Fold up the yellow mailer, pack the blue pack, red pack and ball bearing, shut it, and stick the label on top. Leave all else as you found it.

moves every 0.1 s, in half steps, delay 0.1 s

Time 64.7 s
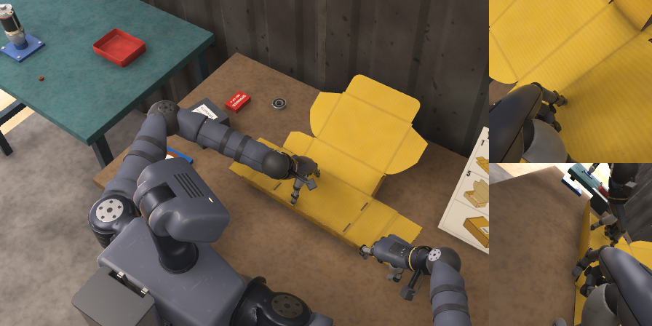C549 R545829440483597516428477565042t515508617i515585618m506544574r490540566l479539559e563774343 L507834510501600500435500424069t515510623i515395624m507457574r491460566l479461559e418767522

R482510544
R524494549 Lt510483504
R540490552 Li500495497
R539494556m501500500e515508553
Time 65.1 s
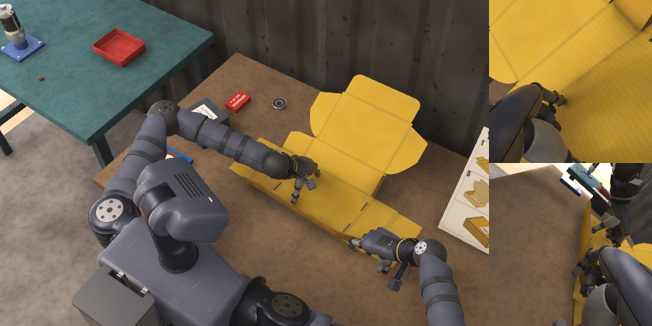C549 R542830448482597516428476565042t515508617i515585618m506544574r490540566l479539559e565777349 L507834510501600500435500424069t515510624i515395624m507457574r491460566l479461559e418767522

R534498559
R526500561
R511504563 Lt510484503
R497502562
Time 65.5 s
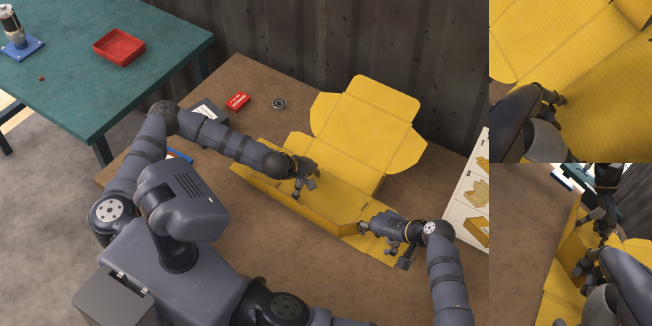C549 R548829460482597516428476565042t515508617i515585618m507544574r490540566l479539559e568780361 L507834510501600500435500424069t515510624i515395624m507457574r491460566l479461559e418767522

R482500560 Lt510485503
R470498554
R458498543i499501500
R448498530e502494525
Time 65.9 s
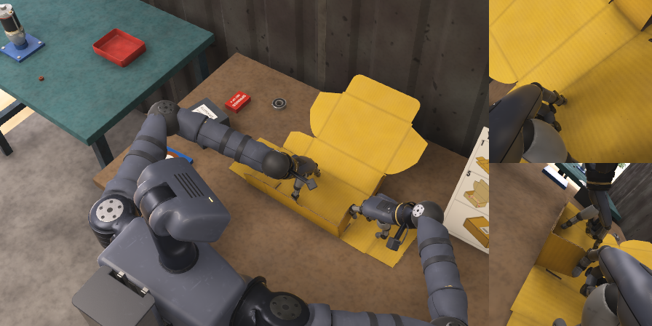C549 R543828472482597516428476565042t515508617i515585618m507544574r490540566l479539559e569782372 L507834510501600500435500424069t515510624i515395624m507457574r491460566l479461559e418767522

R444498517
R442502504i500502500
R443508492
R452510486500500502500 Lt510483503
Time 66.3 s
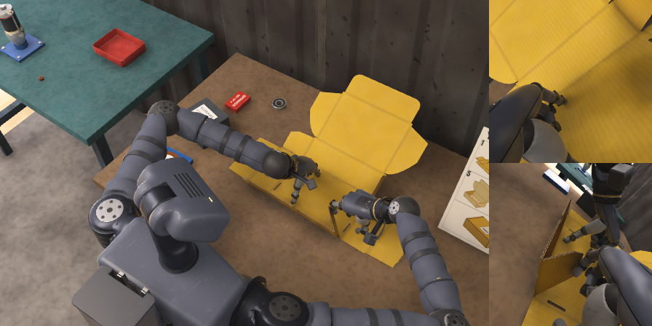C549 R530828474483597516428476565042t515508617i514585618m507544574r490540566l479539559e569782376 L507834510501600500435500424069t515510624i515395624m507457574r491460566l479461559e418767522

R475508492
hold
Lt510483504
Ri501500499 Lt510484504
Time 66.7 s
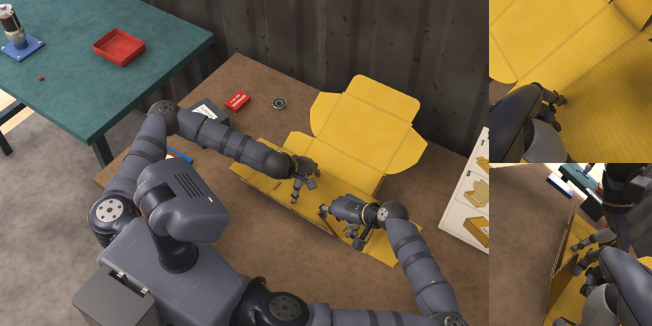C549 R525829472482597516428476565042t515508617i514586618m507544574r490540566l479539559e569782375 L507834510501600499435500424069t515510623i515394624m507457574r491460566l479461559e418767522

Lt510485503
Lt510486503
hold
Ri500499501
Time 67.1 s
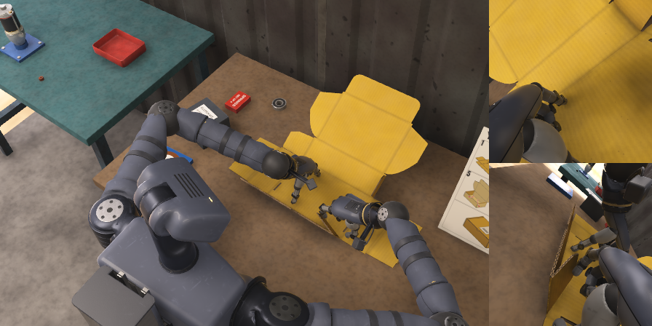C549 R525829472482597516428476565042t515508617i515586617m507544574r490540566l479539559e569782375 L507834510501600500435500424070t515511624i515394624m507457574r491460566l479461559e418767522

hold
R504504503 Lt510486503
Lt510487503
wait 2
R538498513 Lt509488503
R574492517
R585496503
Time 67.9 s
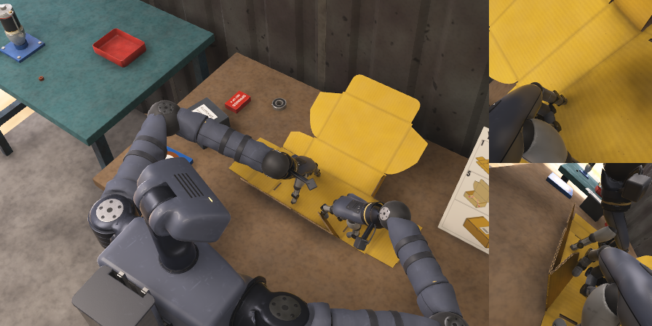C549 R528828473482597516428476565042t515508617i515585618m507544574r490540566l479539559e569782375 L507834510501600500435500424070t515511623i515394624m507457574r491460566l479461559e418767522

R582502484
R582502474e501490474
R582500472
R582500474496500497500
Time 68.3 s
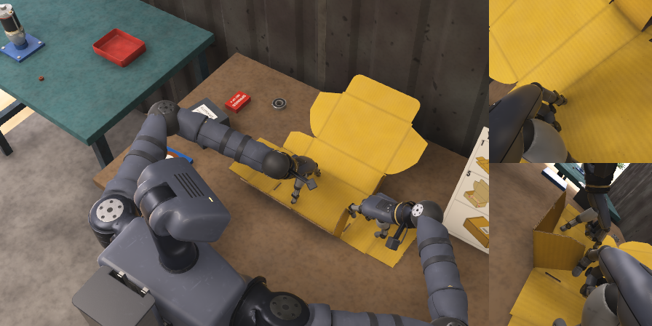C549 R546827470482597516428475565042t515508617i515585618m507544574r490540566l479539559e569781371 L508834510501600500435501424070t515511623i515394624m507457574r491460566l479461559e418767522

R581500476493498493500
R578502471490496488500
R569506467486494485500
R542506479490496490500
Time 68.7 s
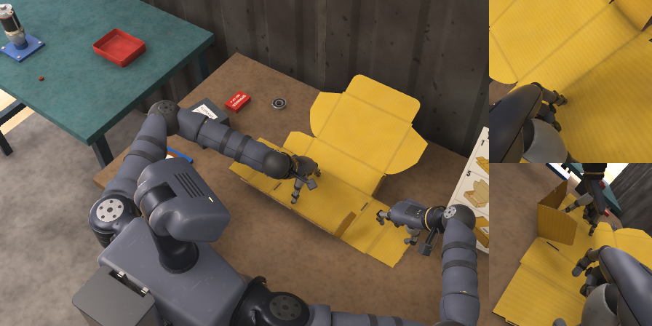C549 R563827463486598512426482565042t515508617i515585618m507544574r490540566l479539559e569780369 L508834510501600500435500424070t515511623i515394624m507457574r491460566l479461559e418767522

hold
R504504503
hold
R503506505t500503497i500496494
R501522504t500506492i500495492
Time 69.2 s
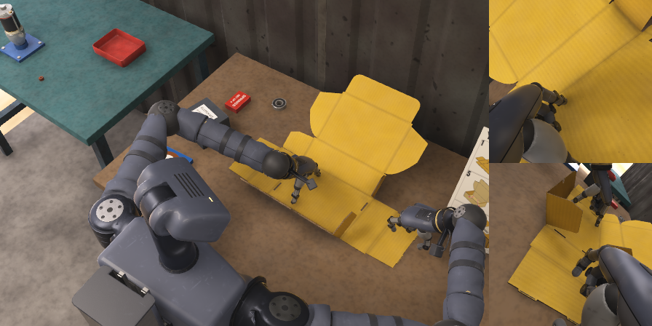C549 R569827459491599508424488564042t515508617i515585618m507544574r490540566l479539559e569779369 L508834510501600500435501424070t515511623i515394624m507457574r491460566l479461559e418767522

R501540504e499508504 Li500496498
R501542504t501505493i501497494e499506504 Li501496498
R499536506t500502501i500498500
R497530506t500508499i501491497m500500498r500500498l500500498
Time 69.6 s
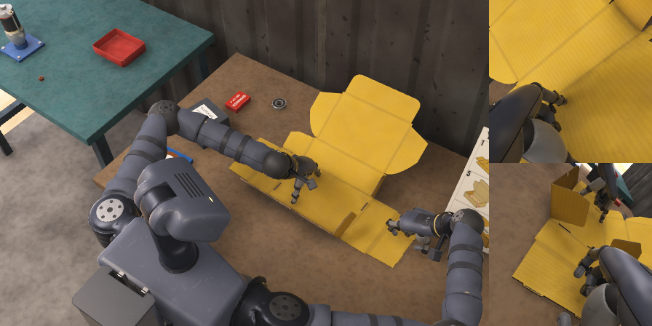C549 R568833460491599508424488564033t515514609i515580610m507544574r490540566l479539559e569780370 L508834510501600500435501424070t515511623i515395624m507457574r491460566l479461559e418767522

R497526506t500502499i500498499m499500500r500500499l500501500
R494516509t501506497i501495498m500500498r500500498l500500499
R490512512t501497499i500504500m500500501r500500501l500500501
R487510516
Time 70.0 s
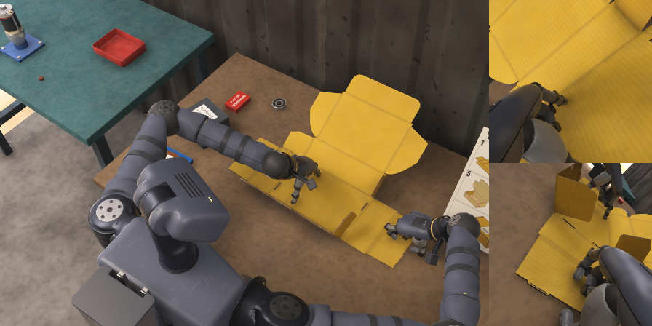C549 R567837460491599508424488564026t515518607i516575608m506544573r490540565l479539559e569782371 L508834510501600500435501424070t515511623i515395624m507457574r491460566l479461559e418767522

R487508514t501496500
R492508511 Li500496498
R497510506500498502500
hold
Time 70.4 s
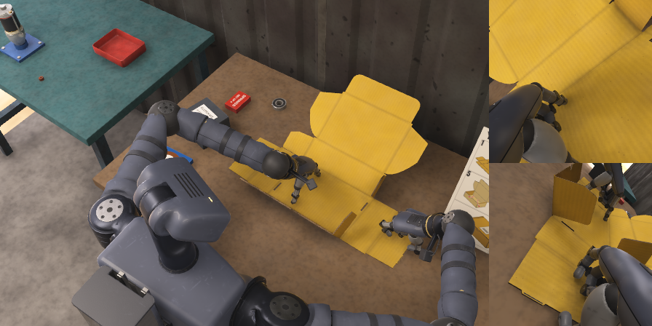C549 R565837462491599508424489564031t516515607i516577608m506544574r490540566l478539559e569782372 L508834510501600500435501424070t515511623i515395624m507457574r491460566l479461559e418767522

R499510506t501501499
hold
R497504506
R495498507t500501499 Li500495497
R494490509501500504500
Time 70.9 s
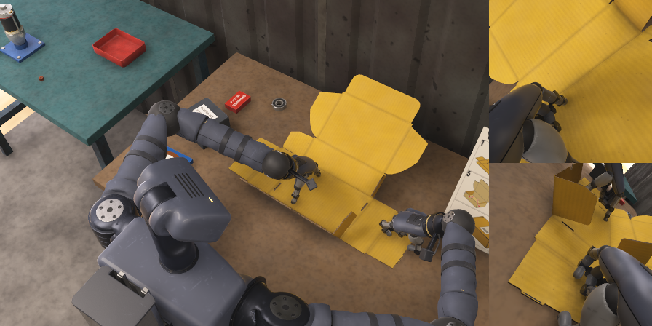C549 R565837462491599507424489564031t516515607i516577608m506544574r490540566l478539559e569782372 L508834510501600500435501424070t515511623i515395624m507457574r491460566l479461559e418767522

R494480509503500505500t500502499
R492474509505500507500
R490470510505500507500t500504498
R487468514507500509500
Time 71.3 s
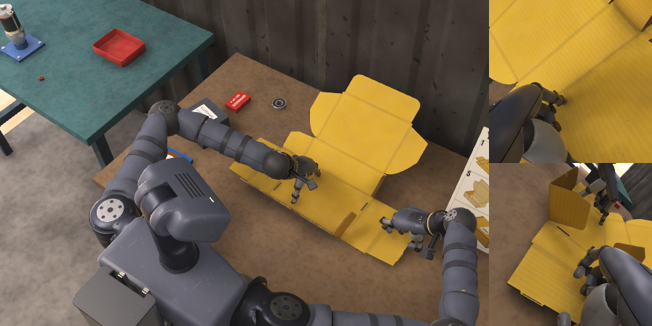C549 R565833463489599510425485564032t516514608i516577608m506544574r490540566l478539559e569782371 L508834510501600500435501424071t514511623i515395624m507457574r491460566l479461559e418767522

R483464517508498512500
R478466521508498512500t500504498
R476470524508498512500t500504498e501494504 Li501495498
R473476526506500511500
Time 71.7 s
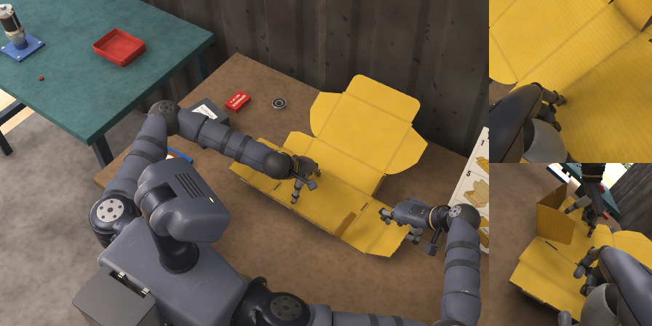C549 R562825465482597515426477563030t516516607i516577608m506544574r490540566l478539559e569781371 L508834510501600500435501424071t514511623i515394624m507457574r491460566l479461559e418767522

R478482521505500509500
R507492497503500507500t499501499 Li501496498
R539506472
R549534466t500499500
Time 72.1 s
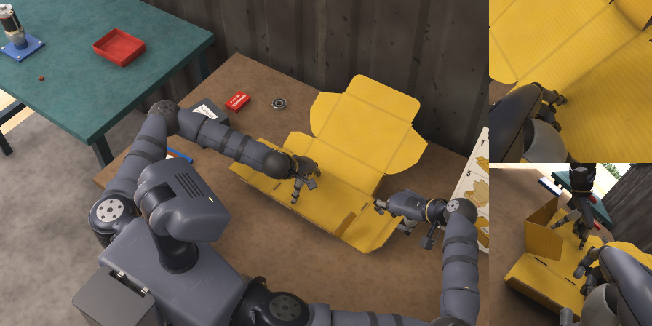C549 R559820467477595519427470561027t516519606i516577608m506544574r490540566l478539559e569780371 L507834510501600500435500424071t515511623i515394624m507457574r491460566l479461559e418767522

R539562472t500498500
R522570488t500497501 Li500497498
R506564501e497516506
R492542511
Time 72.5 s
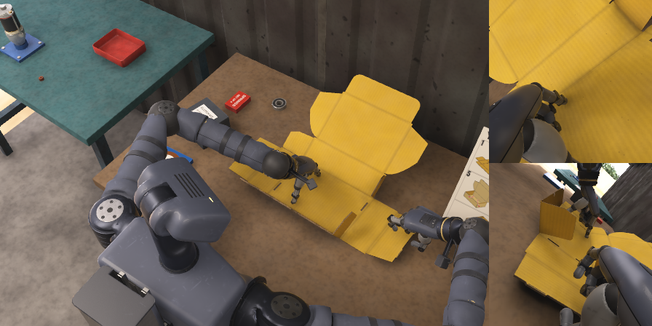C549 R567830461476595520427469562028t516518606i516577608m506544574r490540566l478539559e568784368 L508834510501600500435500424071t515511623i515394624m507457574r491460566l479461559e418767522

R482518519
R477502525502500502500
R475494526505500505500
R477482525503500505500
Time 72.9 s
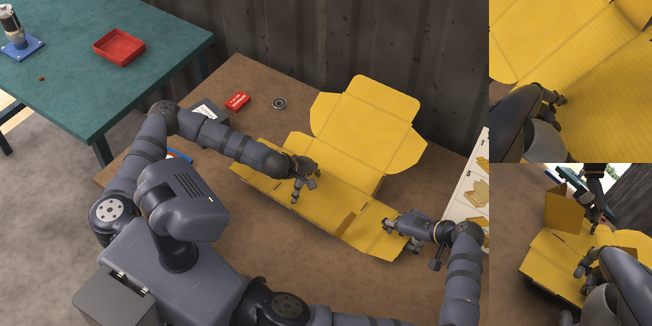C549 R563835464476595520428469561030t516516607i516577608m506544574r490540566l478539559e568785370 L508834510501600500435501424071t515511623i515395624m507457574r491460566l479461559e418767522

R480468523
R480456523
R477452525 Li500496498
R475452526e504482511
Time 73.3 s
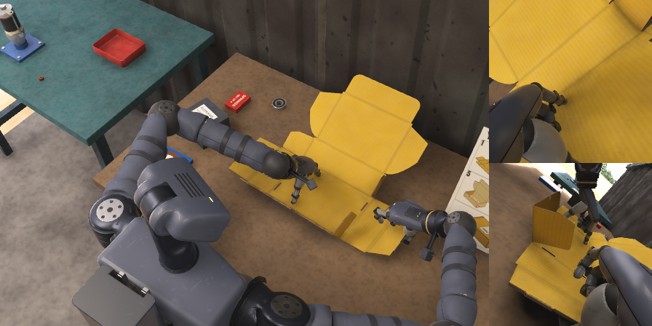C549 R558828468474594522428466561030t516516607i516577608m506544574r490540566l478539559e569784372 L508834510501600500435501424071t515511623i515395624m507457574r491460566l479461559e418767522

R471454527e504482513
R468458531e503484517
R468462533e502486521
R466468535e502490525
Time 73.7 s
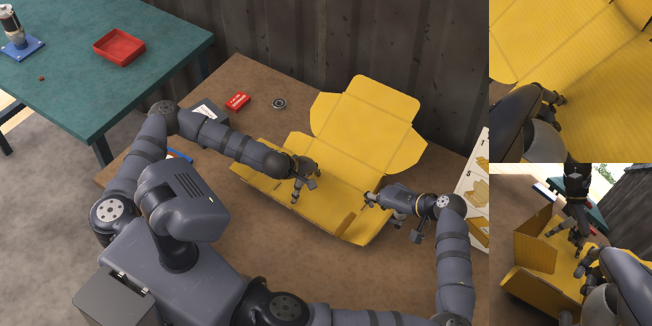C549 R552817474474594522428466561030t516516607i516577608m506544574r490540566l478539559e569781375 L508834510501600500435501424071t515511623i515394624m507457574r491460566l479461559e418767522

R463474536e501490529
R461484538495500495500
R456496541490500488500t501502500
R454506545490500490500
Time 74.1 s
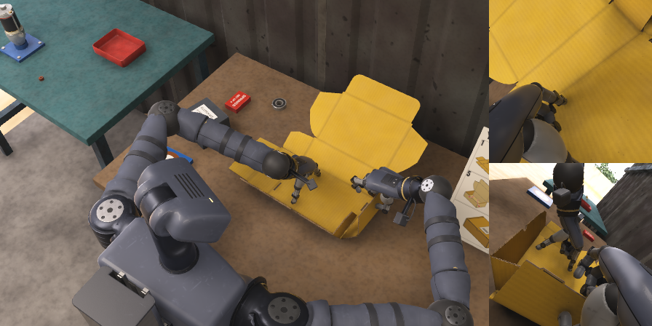C549 R544810480476595520427469561032t516514607i516577608m506544574r490541567l478539559e570777381 L508834510501600500435501424070t515511623i515394624m507457574r491460566l479461559e418767522

R454514545491500494500t501503499
R456522543494500497500r501498499
R458530541496500499500t500504499
R461534540t500504499l501500501e492504537
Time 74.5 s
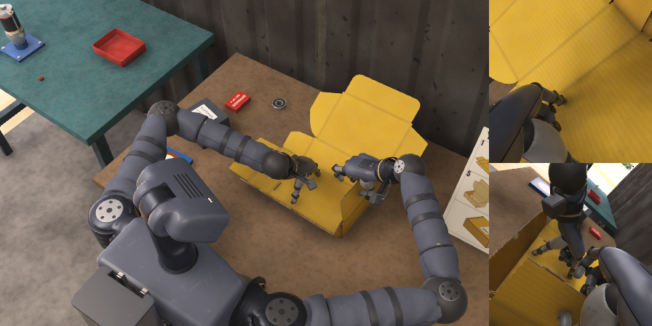C549 R534807489485598515425479562031t516514607i516577608m506544574r490542566l478539559e569774392 L507834510501600500435501424070t515511623i515394624m507457574r491460566l479461559e418767522

R468534533r500497500
R504518503 Li501497498
R539498474499502506500l501499501
R558484459t500504499
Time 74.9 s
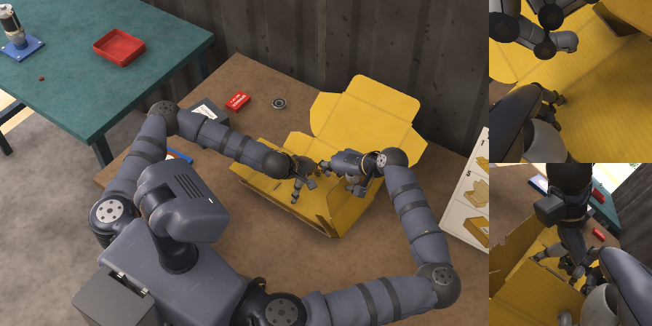C549 R528810493486598513424481562030t516516607i516577608m506544574r490540565l479539559e568774397 L507834510501600500435500424070t515511623i515394624m507457574r491460566l479461559e418767522

R560476458r500499501 Li500497498
R555464463t500502499r500500501l500501500 Lt508487503i500497498
R551456466t500500499r500501500e506478467
R546450469t500498500e504474474 Li500497498
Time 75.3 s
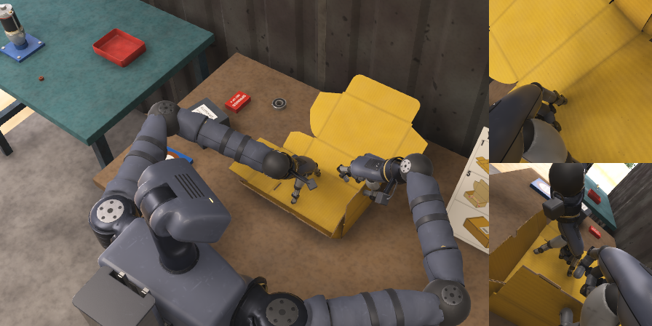C549 R539803484484598514425479563027t516519606i516577608m506544574r490539566l479539560e570773387 L508834510501600500435501424071t515511623i515394624m507457574r491460566l479461559e418767522

R541450475t500497501r500501500e503476480
R525470486e501486492 Lt508487503i500497498
R511494498
hold
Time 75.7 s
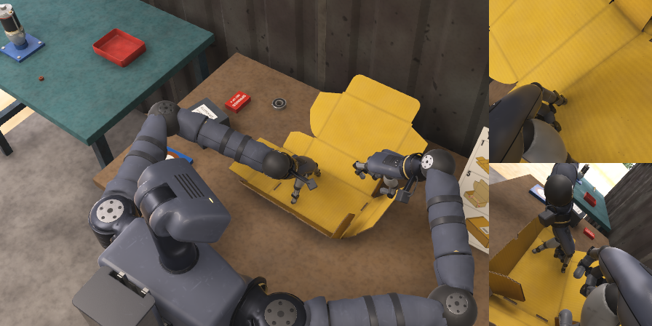C549 R547793478484598514425479563029t516516607i516577608m506544574r490540566l479539560e570768382 L508834510501600500435501424071t515512623i515394624m507457574r491460566l479461559e418767522

Lt508487503
R501504504 L494536499
R499504508 L490536500t507487503 B501500497
R494504509500498500500 L486536502507496497500 B502500492
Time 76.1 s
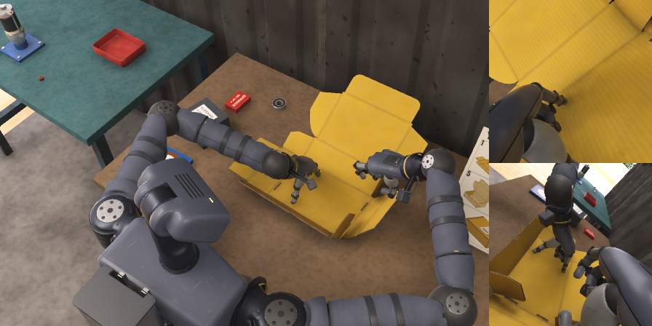C549 R547793478484598513425479563030t516516607i516577608m506544574r490540566l479540560e570768383 L507834510501600500435501424070t515511623i515394624m507457574r491460566l479461559e418767522

R493504507 L484538501 B503500487
R493502507498498500500 L482536499507496497500t507487503e494514501 B504500484
R492502509498496502500 L480536499507496497500e494512501 B504500483
R490506512500496502500 L482536501505496497500i502497498 B504500484
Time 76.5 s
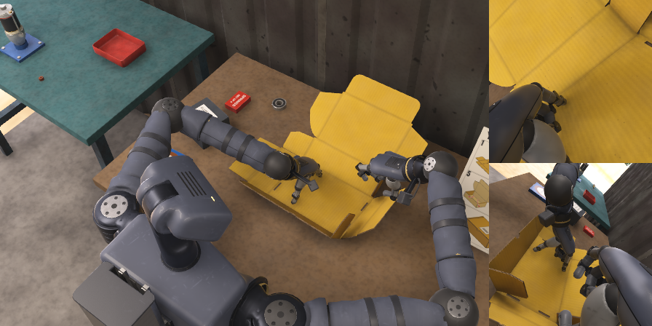C549 R548793476485598513426480564030t516516607i516577608m506544574r490540566l479540560e571767380 L509834509501600500434501425072t509513622i514394623m507457574r491460566l479461559e421767525

R489506514500496500500 L482536501505494497500t513486504i503497498 B503500488
R491502519500496500500 L483534503505494497500 B502500493
R493502519500496500500 L485534505505496497500i504497499
R493504517500496500500 L484534507505496497500t515487504i504497499
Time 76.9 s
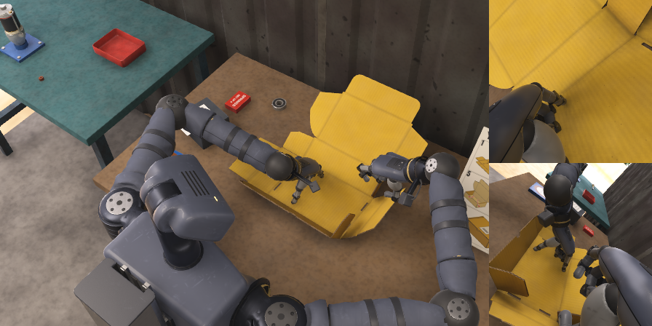C549 R549793476485598513426480564030t516516607i516577608m506544574r490540566l479540560e571768380 L510834509501600501434501425073t508513622i514394623m507457574r491460566l479461559e423766527

R495502515 L485536505505494497500
R498502510 L487536504
L491536503
R501504506500498502500 L491536503
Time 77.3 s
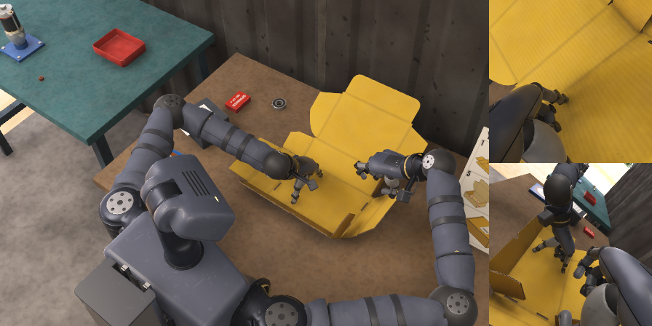C549 R547793477485598513425480563030t516516607i516577608m506544574r490540566l479540560e570768382 L508834510501600500435501424072t513513622i519394624m507457574r491460566l479461559e421766527

Li499498498
L494536501i498498498
R502502502
R504502501 Lt507488503i497498498
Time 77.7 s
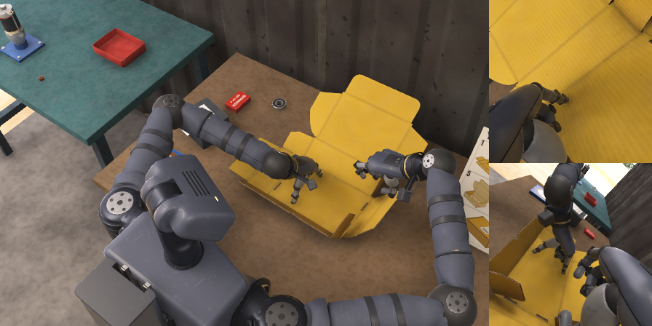C549 R547793478484598513425479563030t516516607i516577608m506544574r490540566l479540560e570768383 L508834510501600500435501424072t514513622i519394624m507457574r491460566l479461559e421766528

R503502505 L502506502500500500500i496498498
L502512502i496499498
L501520504i496500499
L496526501t502494501
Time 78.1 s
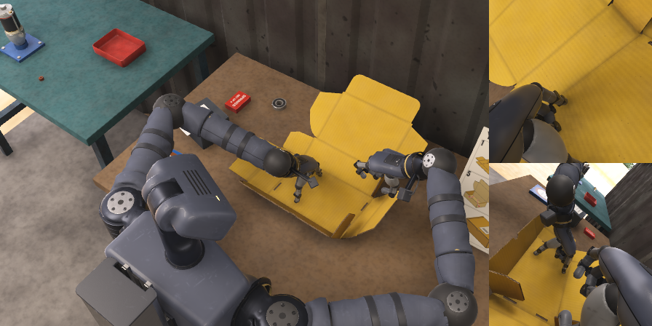C549 R547793478484598513425479563030t516516607i516577608m506544574r490540566l479540560e570768383 L509833511501600499434499425066t518507624i515395624m507457574r491460566l479461559e421766527

L496532501i498497498
L496540501t501494501i499496498
L494542501t501494501
hold
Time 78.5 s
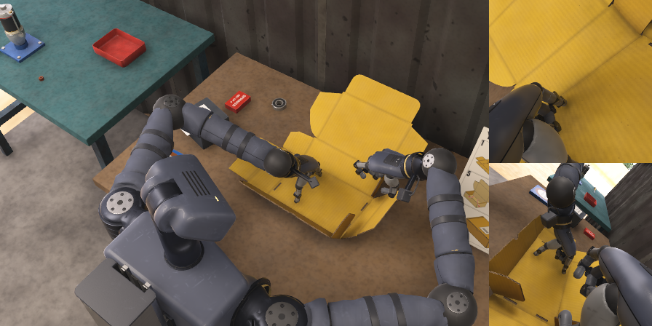C549 R547793478484598513425479563030t516516607i516577608m506544574r490540566l479540560e570768383 L509834511501600498435499424067t517509623i513396624m507457574r491460566l479461559e421767527

Lt501494501i501495497
hold
Lt501495501
R496510513498512500500t499494508i499508511 L492526501t501496501i502495498
R487520526496534497500t500489515i499515518 L494502501
R480528535495550495500t499480516i499521515 L492478513505506497500t500498500i502495498
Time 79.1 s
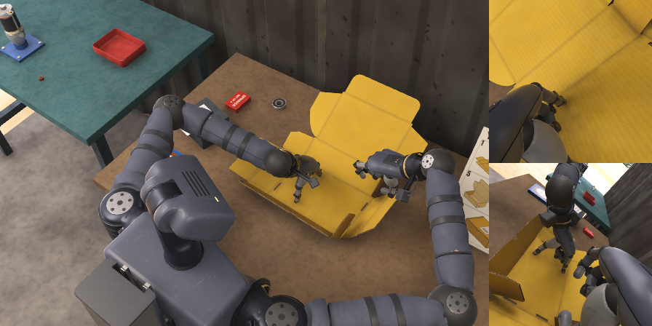C549 R547794479484598513427480565032t516515609i516579611m506544574r490540566l479540560e570768383 L509833510500600498435499424066t517507624i514395624m507457574r491460566l479461559e421767527

R474528534495554495500t500483510 L487456530505518495500e454470508
R471526529496554497500t501489503i500507500 L480454547505532495500t498503500i500499500e434464509
R471528527498556498500t500495500 L475470565505544495500t498505500i500502501
R471534527496556497500 L473484574505548495500
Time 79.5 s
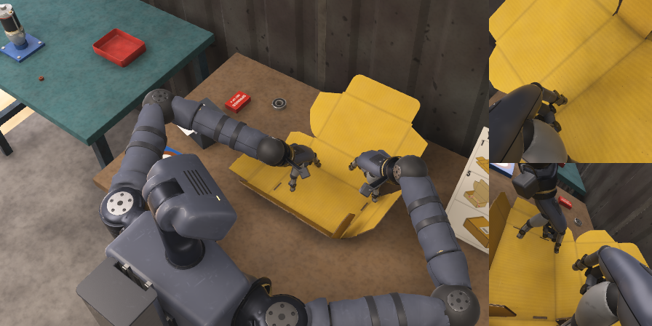C549 R542800486493599513458485589063t516495625i515601625m506544574r490540566l479540560e570765382 L506826516502600500425502434065t517506624i516394624m507457574r491460566l479461559e412762529

R471538527494554499500e494474535 L470488578503550494500
R474538524494552499500e492484545 L471486576503550494500
R477534518496548499500 L474484571503546492500
R477534514496546499500 L477486565501542494500
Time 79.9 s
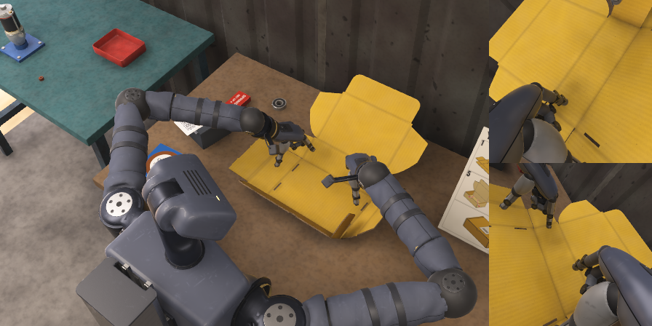C549 R536808492499599511497489599065t515492624i515601625m506544574r490540566l479540560e569761388 L500823533506600502406506466068t515510624i516396624m507457574r491460566l479461559e395760529

R478534512496546501500 L477488565501540494500
R480534513496544501500 L477488565501540494500e487542502
R478540508494546501500 L476488567501544494500e500548500
R475546506494550501500 L473488572501550494500
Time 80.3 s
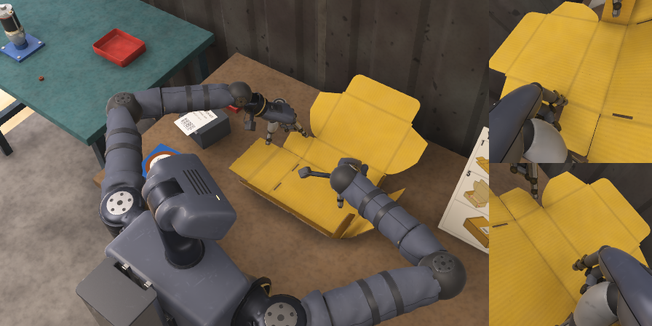C549 R532815495502600507531492595065t515492624i515601625m506544574r490540566l479540560e567763399 L495820548511599500401511496068t515510624i516396624m507457574r491460566l479461559e390765529

R479548502496546501500 L473486572499550494500
R486548502498536502500 L476486569499546494500
R490548498498524502500e485522530 L480490555499538494500
R494546497e489518518 L489494529501522496500
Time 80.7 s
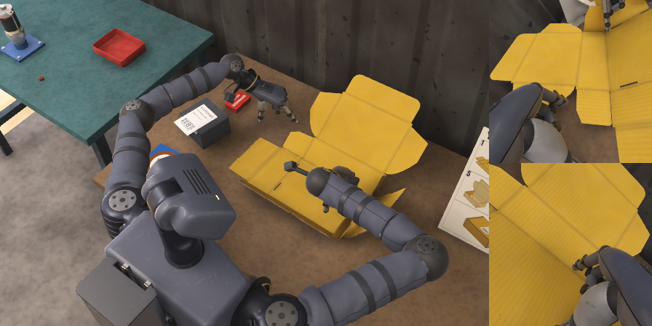C549 R527826495502600503560496580065t515492624i515601625m506544574r490540566l479540560e562769411 L490817564515599494406516531068t515510624i516396624m507457574r491460566l479461559e399772530

R496540497500502500500e495518507
R498532498 L500500500
R500526500
R500536498498500500500
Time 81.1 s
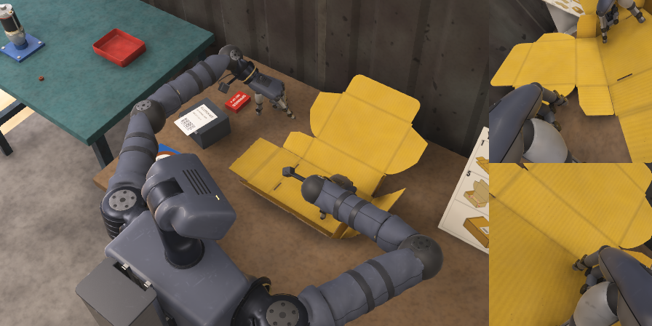C549 R526833495502600503564496577066t514491624i515601625m506544574r490540566l479540560e561772413 L488816567516598493410518541068t515510624i516396624m507457574r491460566l479461559e404773529

R499542494t501503501
R497542491
Rt503506502
Ri501496501
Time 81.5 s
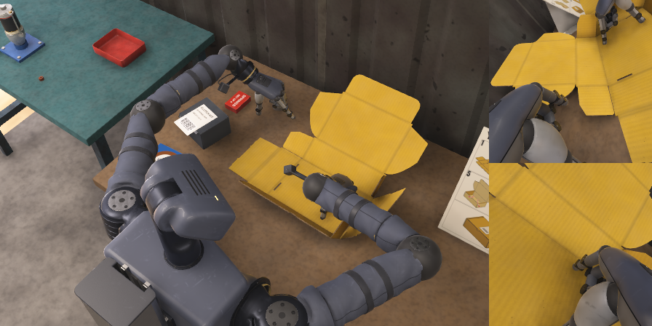C549 R526834496500600502565499576068t513489623i515601625m506544574r490540566l479540560e561773414 L488816567516598493410518540068t515510624i516396624m507457574r491460566l479461559e404772530

Rt503514503i501485503m500500498r500501498l500500498
Rt502522504i501477503m500500497r500500497
Rt502522504i501480503m500500497l501500497
Rt502525504i501480502m500500497r500500497 L502500500
